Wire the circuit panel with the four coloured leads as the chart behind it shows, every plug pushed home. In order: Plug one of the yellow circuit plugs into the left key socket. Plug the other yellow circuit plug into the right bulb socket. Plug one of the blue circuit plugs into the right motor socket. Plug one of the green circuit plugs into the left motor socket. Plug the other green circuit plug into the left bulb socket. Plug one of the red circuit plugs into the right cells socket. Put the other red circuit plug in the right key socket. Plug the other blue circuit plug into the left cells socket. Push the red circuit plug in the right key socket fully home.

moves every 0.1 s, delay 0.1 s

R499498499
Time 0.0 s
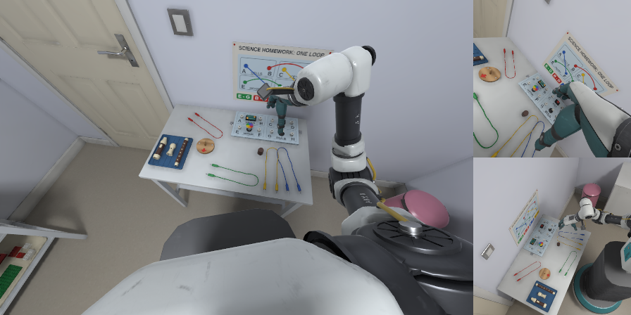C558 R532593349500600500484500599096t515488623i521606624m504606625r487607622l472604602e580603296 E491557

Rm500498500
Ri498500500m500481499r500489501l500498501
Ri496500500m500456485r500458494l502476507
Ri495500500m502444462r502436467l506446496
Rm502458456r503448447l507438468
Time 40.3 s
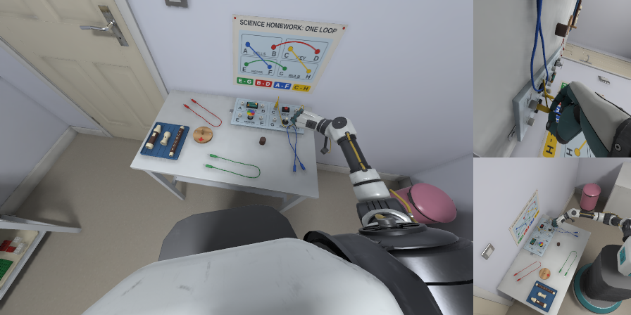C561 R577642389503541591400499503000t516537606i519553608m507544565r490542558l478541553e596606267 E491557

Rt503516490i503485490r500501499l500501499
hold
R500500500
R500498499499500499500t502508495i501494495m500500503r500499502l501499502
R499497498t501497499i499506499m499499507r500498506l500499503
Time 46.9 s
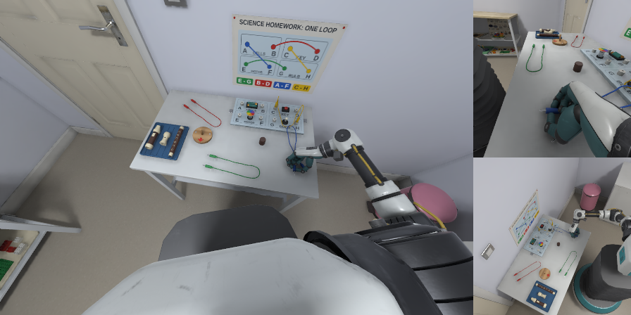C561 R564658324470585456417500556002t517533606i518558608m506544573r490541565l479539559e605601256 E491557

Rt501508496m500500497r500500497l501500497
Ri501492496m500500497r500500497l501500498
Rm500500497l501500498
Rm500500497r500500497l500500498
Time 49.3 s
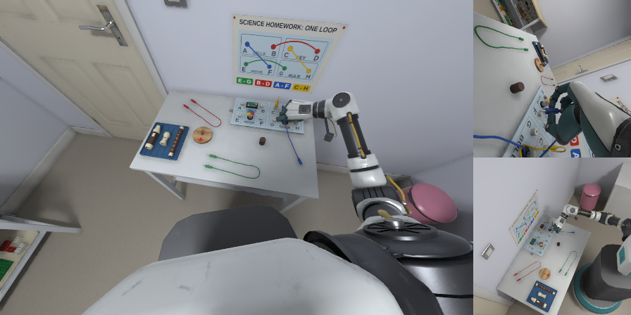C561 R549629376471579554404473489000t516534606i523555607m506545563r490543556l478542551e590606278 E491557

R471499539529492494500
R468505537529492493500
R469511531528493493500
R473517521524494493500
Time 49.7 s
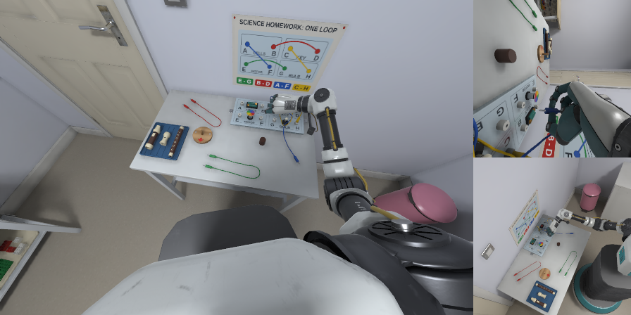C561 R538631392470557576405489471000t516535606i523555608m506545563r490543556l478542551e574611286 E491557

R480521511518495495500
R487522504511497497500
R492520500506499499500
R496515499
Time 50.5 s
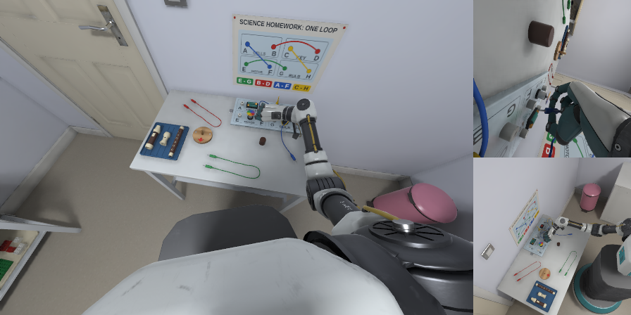C561 R532641396469544584406499466000t516535606i523555608m506545563r490543556l478542551e567614286 E491557

hold
hold
hold
R500488495498500500500t504512494i498489493
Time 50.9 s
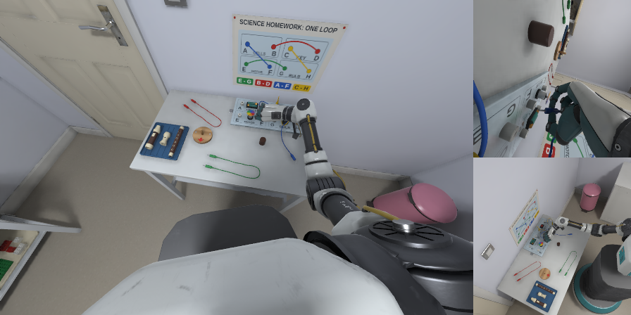C561 R532641396469544584406499466000t516535606i523555608m506545563r490543556l478542551e567614286 E491557

R501478490494502500500
R502477480487505501500
R503484472479508502500
R504492465474511503500
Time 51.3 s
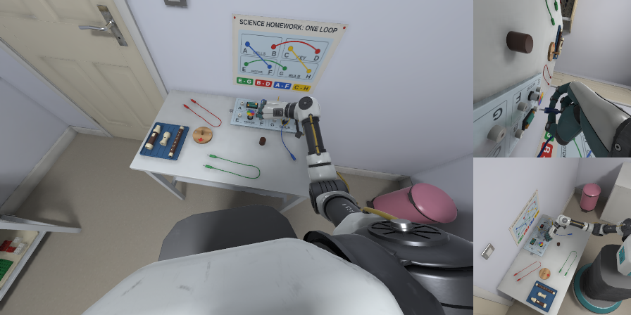C561 R533635389473556578404493472000t516535606i522555608m506545563r490543556l478542551e570616282 E491557

R505497462472513503500
R504502460472515503500
R505504460472516502500
R505505460473518502500
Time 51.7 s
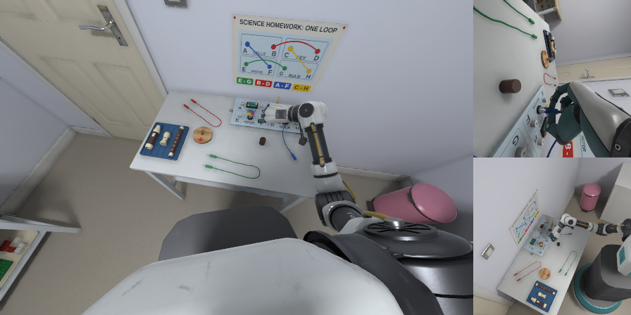C561 R535637374483581557402483495000t516535606i522555608m506545563r490543556l478542551e574618274 E491557

R505506459473519503500
R505508459474521503500
R506509459475522503500
R506511459477523503500
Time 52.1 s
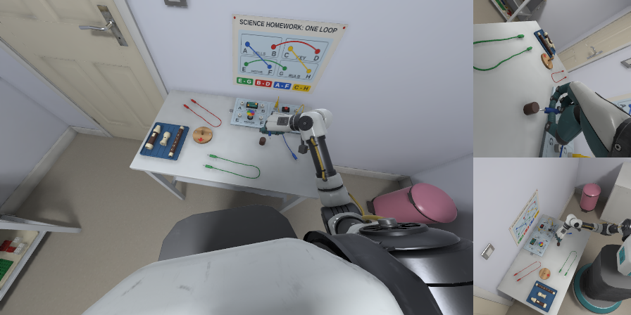C561 R538641357492595530405483528000t516535606i522555608m506545563r490543556l478542551e578620264 E491557

R505512459478524503500
R505515459479525503500
R505517461480525503500
R505520467483523503500
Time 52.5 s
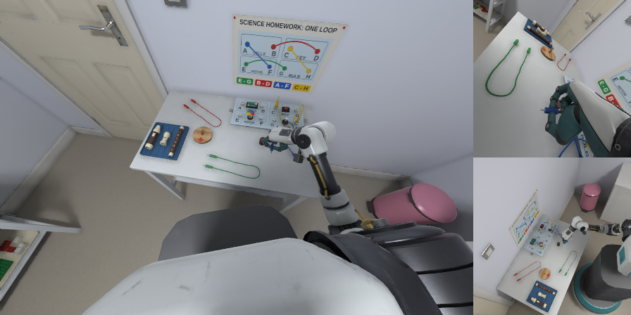C561 R540647341493600505420491560000t516535606i522555608m506545563r490543556l478542551e581620251 E491557

R503520475486520502500
R502520482490515502500
R501518488494510501500
R500515494497505500500
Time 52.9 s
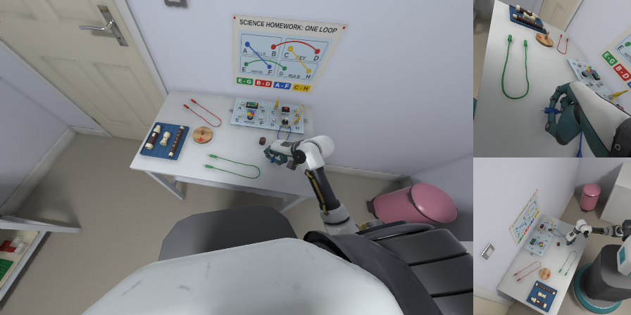C561 R542655333489599492435499576000t516535606i522555608m506545563r490543556l478542551e579621243 E491557

R499511497
R499506499
R499503500
hold
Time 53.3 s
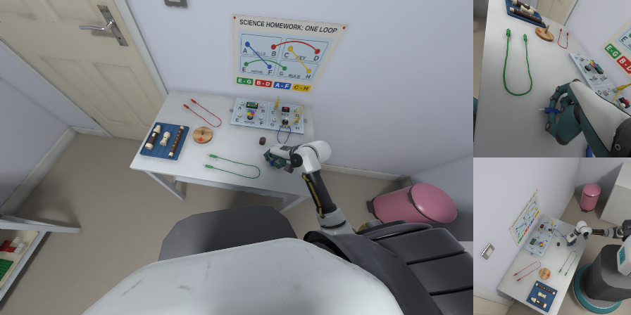C561 R542658332489599491437500577000t516535606i522555608m506545563r490543556l478542551e577622242 E491557

hold
hold
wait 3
R499499500i499488492
hold
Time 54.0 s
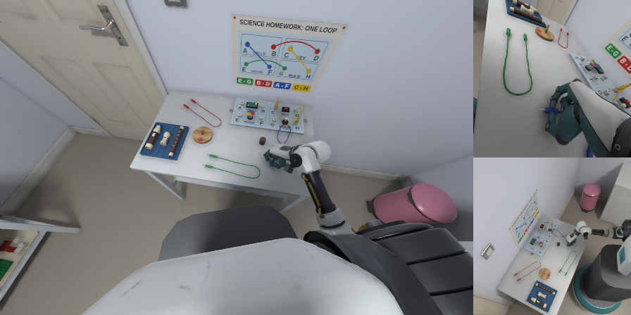C561 R542658332489599491437500577000t516535606i522555608m506545563r490543556l478542551e577622242 E491557

hold
hold
hold
Rt502509496i501491494
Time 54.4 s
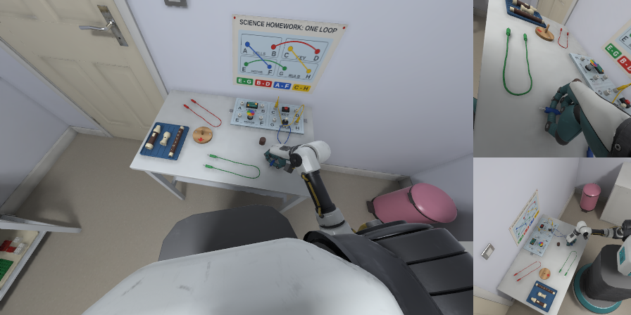C561 R542659332489599491437500577000t517535606i520555608m506545563r490543556l478542551e577622242 E491557

Rt501503499i500497498
R499498500t500499500i499501500
Rt500497500i497503500
Rt500495501i499505500
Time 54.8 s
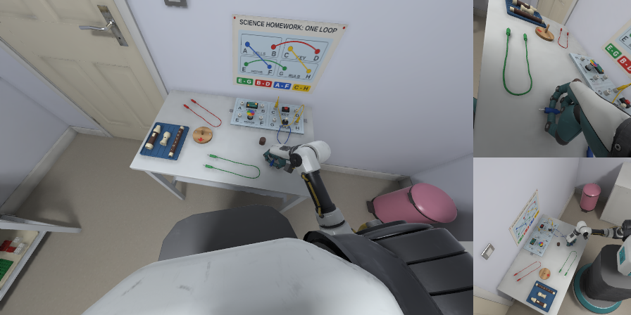C561 R542658333489599491437500577002t517534607i521556608m506545563r490543556l478542551e577622242 E491557

Rt500491500i498511500m500499505r500500503l500498504
Rt500493500i497510500m500499506r500499504l500499503
Rt501498499i498505500m500500506r500498507l501498506
Rt501502500i499501500m500500506r500499504
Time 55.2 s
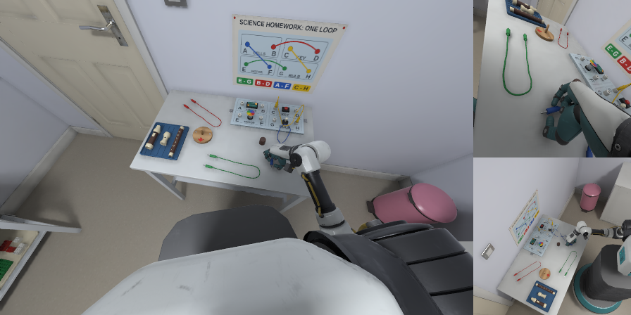C561 R542658333489599491437500577015t517525607i518567608m506544568r490542559l478540554e577622242 E491557

Rm500500505r500500504l500500503
Rm500499504r500500502l500500502
Rr500500502l500500502
Rr500500502
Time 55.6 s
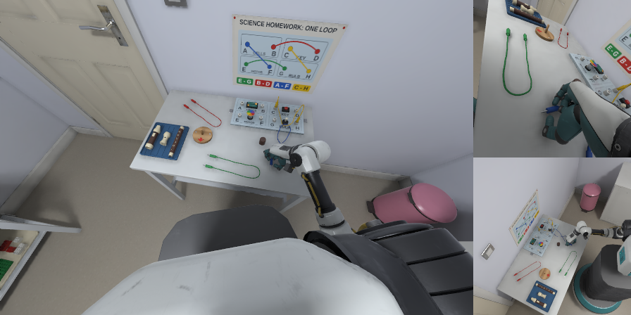C561 R542658333489599491437500577012t518528607i518567608m506543574r490541565l478539559e577622242 E491557

Rr500500502
Rr500499501
Rr500499501
R499494500499499501500t499497500i499502500
R499487500497496503500
R499480501493490505500
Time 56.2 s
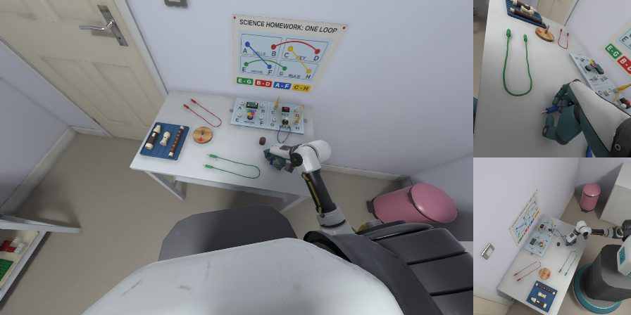C561 R541657333488599489435500576015t517526607i517568608m506543574r490540566l478539559e579622244 E491557

R499478502489483508500
R499479505486479510500
R498480507484478511500
R497486507485479511500
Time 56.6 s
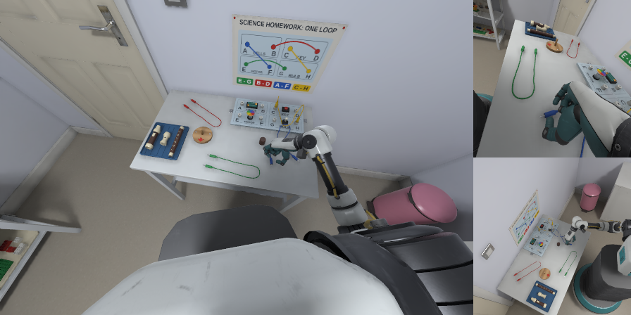C561 R541649333482593469418503558016t517525607i517569608m506543574r490540566l478539559e585617259 E491557

R497497504487481510500
R498508501490485508500
R499513500493490505500
R499511500496495503500
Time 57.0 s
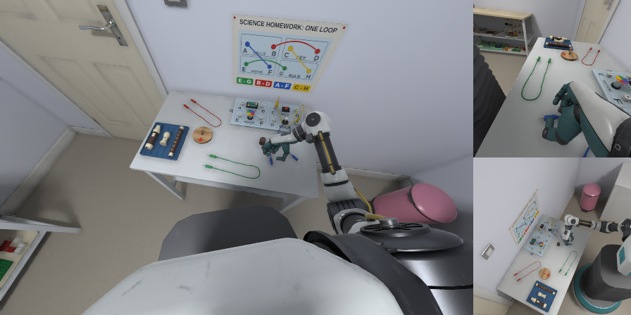C561 R540651334480586452408500539016t517525607i517569608m506543574r490540566l478539559e579617271 E491557

R499506499
R499501499500499500500
hold
hold
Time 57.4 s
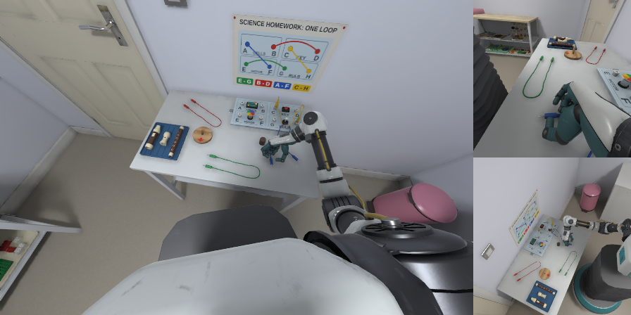C561 R540652334480585451407500537016t517525607i517569608m506543574r490540566l478539559e577617272 E491557

R499500500502494499500
R498503501504488498500
R497506502506485498500
R498508501505487498500
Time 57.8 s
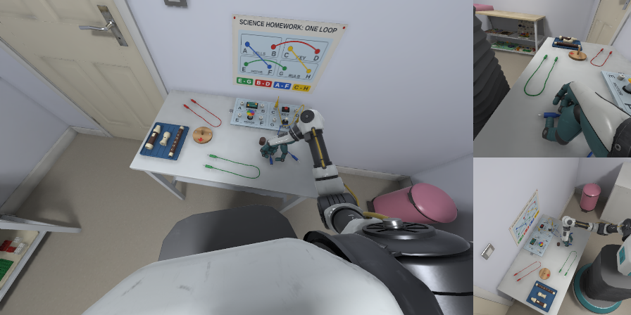C561 R540654334487587452403500526016t517525607i517569608m506543574r490540566l478539559e572618275 E491557

R499508500503491499500
R500508499
R500506500
R499504500
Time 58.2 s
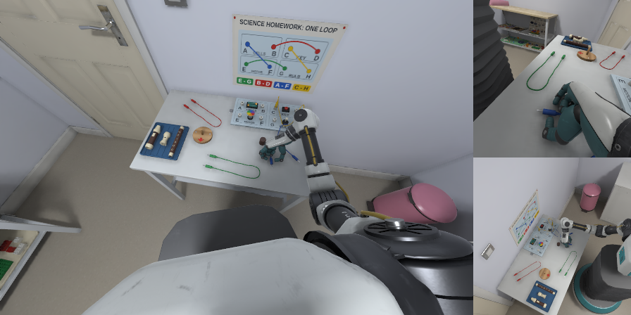C561 R540658335492588454402500518016t517525607i517569608m506543574r490540566l478539559e569618277 E491557

hold
R499499499
hold
hold
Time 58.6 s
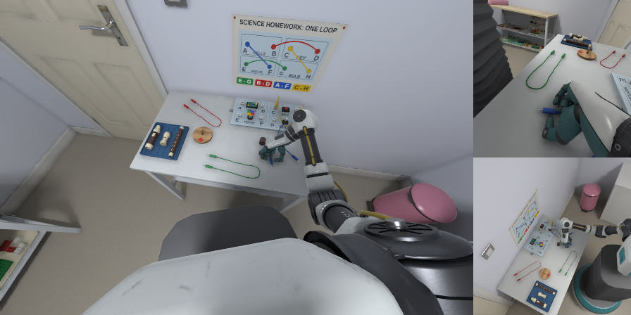C561 R540658335492588454402500518016t517525607i517569608m506543574r490540566l478539559e569619277 E491557

hold
hold
R500498498
hold
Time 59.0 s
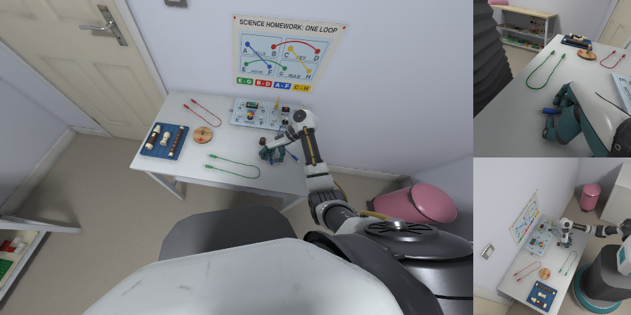C561 R540658335492588454402500518016t517525607i517569608m506543574r490540566l478539559e569619277 E491557

hold
hold
Rt501505500i501495500
hold
Ri501495500
